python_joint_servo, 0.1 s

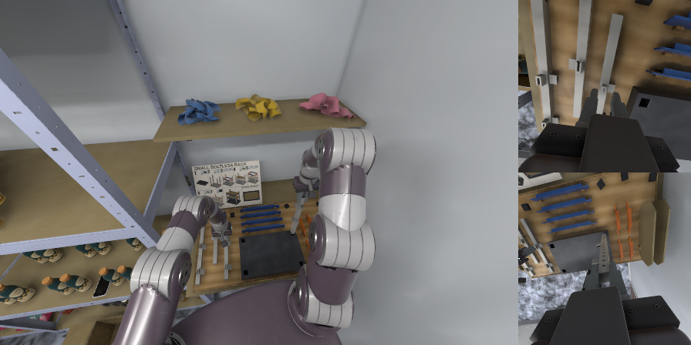R joints 26 20 17 102 0 41 -15, 406 -357 368, 0 0 -100, -18 -98 0, 19. L joints -23 73 10 76 -3 18 15, 484 10 87, 6 -1 -100, -18 -98 0, 26. Torso joints 975. Base. Camera 22 -28 976, 68 -23 -69, -32 -95 0
right.servo_j([0.452, 0.352, 0.294, 1.777, 0.002, 0.721, -0.269])
right.gripper.move(0.019)
left.servo_j([-0.406, 1.266, 0.182, 1.323, -0.049, 0.308, 0.268])
left.gripper.move(0.026)
torso.move(0.975)
base.move(0.000, 0.000, 0.000)

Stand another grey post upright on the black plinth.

right.servo_j([0.454, 0.352, 0.298, 1.781, 0.003, 0.713, -0.271])
right.gripper.move(0.000)
left.servo_j([-0.402, 1.290, 0.179, 1.303, -0.046, 0.319, 0.261])
left.gripper.move(0.023)
